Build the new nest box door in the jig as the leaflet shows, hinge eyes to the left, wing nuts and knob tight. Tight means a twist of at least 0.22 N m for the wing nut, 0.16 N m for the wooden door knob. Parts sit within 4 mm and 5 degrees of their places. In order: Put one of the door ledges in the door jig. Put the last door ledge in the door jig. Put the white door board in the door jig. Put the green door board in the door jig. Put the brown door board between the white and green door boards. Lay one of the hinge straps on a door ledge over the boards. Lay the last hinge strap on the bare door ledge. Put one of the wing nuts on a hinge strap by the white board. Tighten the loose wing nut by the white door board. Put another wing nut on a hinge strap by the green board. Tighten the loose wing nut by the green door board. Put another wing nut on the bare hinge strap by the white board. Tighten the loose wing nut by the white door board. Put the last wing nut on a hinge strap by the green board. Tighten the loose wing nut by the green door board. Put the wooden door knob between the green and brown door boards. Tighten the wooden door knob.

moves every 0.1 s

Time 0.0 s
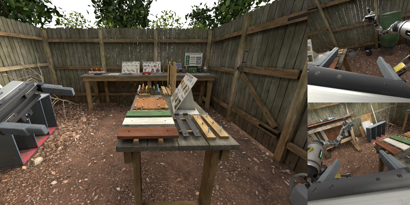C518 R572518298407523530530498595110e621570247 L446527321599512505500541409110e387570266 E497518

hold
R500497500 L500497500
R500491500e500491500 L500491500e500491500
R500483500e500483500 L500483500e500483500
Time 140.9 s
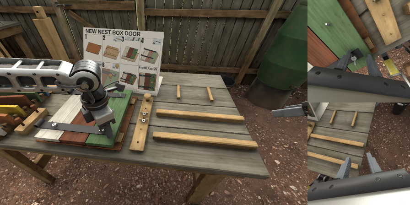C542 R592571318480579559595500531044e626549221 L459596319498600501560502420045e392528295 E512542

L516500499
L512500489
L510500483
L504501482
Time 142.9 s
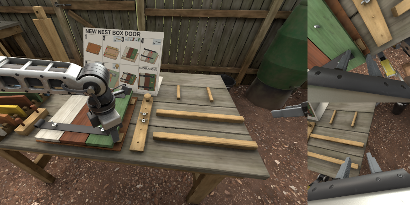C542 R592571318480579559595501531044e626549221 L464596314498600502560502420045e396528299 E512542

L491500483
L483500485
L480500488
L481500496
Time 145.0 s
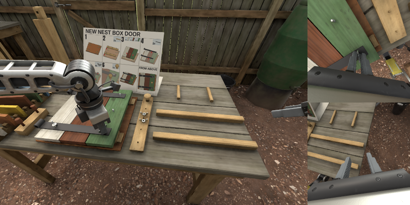C542 R592571318480579559595500531044e626549221 L454596320498600502560503420012e389529292 E512542

L500500500499539500500
L501500500499547501500e501497501
L501500499499547501500
L501500499499548501500
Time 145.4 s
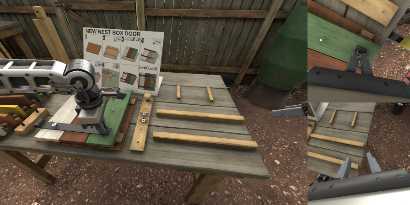C542 R592571318480579559595500531044e626549221 L454596320498600502501502400012e389528292 E512542

L501500499499548501500
L501500499498548501500
L501500499498547501500e501497501
L500500498499544501500
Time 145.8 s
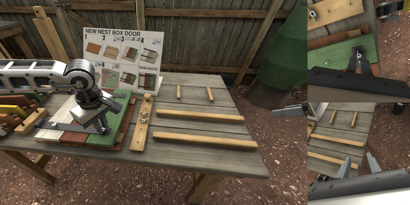C542 R592570318480579559595500531044e626549221 L454596320498600502436500423012e389528293 E512542

L500500498499540501500
L500500498498538501500
L500500499498539501500
L500500499499539501500e501497501
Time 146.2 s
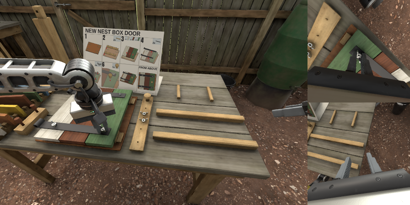C542 R592570318480579559595501531044e626549221 L454595320498600502405499470013e389528292 E512542

L500500499499539501500
L500500499499539501500
L500500499499537501500
L500500499499524501500
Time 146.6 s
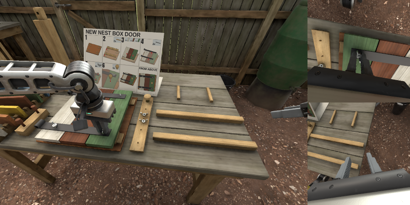C542 R592572318480579559595500531044e626549221 L454597320499600502403498522013e389529292 E512542

L500500499499511501500
hold
hold
L500500499499502501533
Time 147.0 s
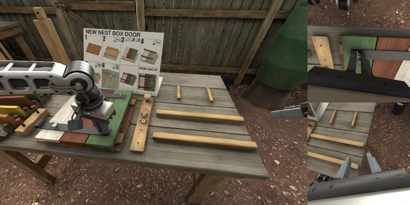C542 R592571318480579559595500531044e626549221 L454597320499600502404498530013e389529292 E512542

hold
hold
hold
L500498501
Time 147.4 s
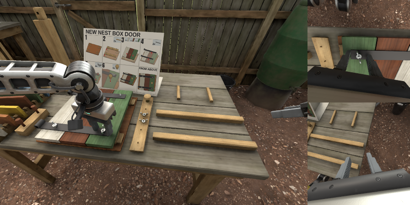C542 R592571318480579559595500531044e626549221 L454597319498600501405498531046e389529293 E512542

L500492501
L502485502
L511482506500498500500
L523483512500495500500
